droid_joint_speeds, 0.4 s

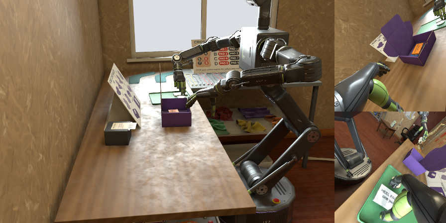R joints 55 67 -72 81 118 -71 -93, 415 -351 792, 1 0 -100, -8 100 0, 74, tips 15 2 125, 24 91 125, 7 91 125, -10 40 66, -21 39 59. L joints 108 96 -120 115 106 -31 -30, 421 360 920, 21 -14 -97, -79 56 -25, 96, tips 15 13 123, 21 -105 124, 4 -106 125, -13 -107 121, -28 -104 102. Torso joints 393. Base. Camera 700 1738 1447, -8 -93 -36, -100 10 -2

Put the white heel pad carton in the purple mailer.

[-0.05, -0.04, 0.00, -0.05, -0.01, 0.04, -0.05, 0.23, 0.000, 0.000, 0.000, 0.000, 0.000, 0.000, 0.000, 0.000, 0.000, 0.000, 0.000, 0.000, 0.000, 0.000, 0.000, 0.00, 0.00, 0.00, 0.00, 0.00, 0.00, 0.00, 0.00, 0.000, 0.000, 0.000, 0.000, 0.000, 0.000, 0.000, 0.000, 0.000, 0.000, 0.000, 0.000, 0.000, 0.000, 0.000, 0.000, 0.000, 0.000, 0.000]
